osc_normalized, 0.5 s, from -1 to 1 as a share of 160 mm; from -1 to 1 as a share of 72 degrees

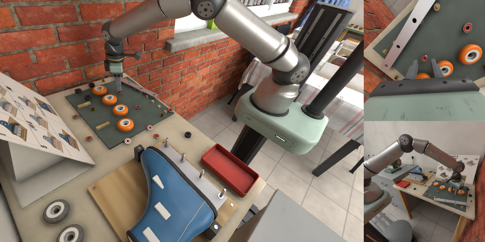R 420 -533 52, 0 0 -100, 52 86 0, 34. Base. Camera 761 102 526, -59 -43 -69, -69 71 14

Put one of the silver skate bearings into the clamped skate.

[0.006, 0.000, -0.127, 0.000, 0.000, 0.000, 0.38, 0.000, 0.000, 0.000]
